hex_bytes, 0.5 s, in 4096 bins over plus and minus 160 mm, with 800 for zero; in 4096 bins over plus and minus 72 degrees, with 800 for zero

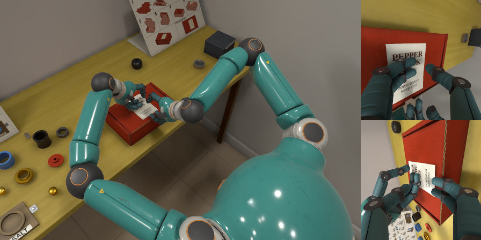R -62 765 675, -56 60 57, 41 80 -43, 38, tips 0 -28 145, 12 27 146, -12 27 147. L -113 785 736, 39 78 49, 56 -62 54, 16, tips 0 17 145, 12 -16 147, -12 -16 146. Base. Camera 883, 4 78 63, 100 -5 0

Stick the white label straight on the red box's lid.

AC68155BE64D7F87F86B98006EA80180090A80180090B7FE8038477A6800800800CA78008008008008027F1800800800800800800
